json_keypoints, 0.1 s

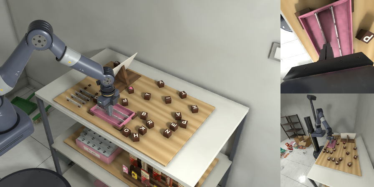R 434 -340 38, 0 0 -100, 100 -1 0, 1. Base. Camera -382 -1139 1085, 62 46 -63, 60 -80 0
{"arm": {"points": [433.2, -340.1, 157.6, 423.0, -340.3, 37.6, 444.1, -340.5, 37.7]}, "base": [0.0, 0.0, 0.000]}

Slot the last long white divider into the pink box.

{"arm": {"points": [433.1, -339.9, 154.6, 423.5, -340.0, 34.6, 443.5, -340.2, 34.7]}, "base": [0.1, 0.0, 0.000]}
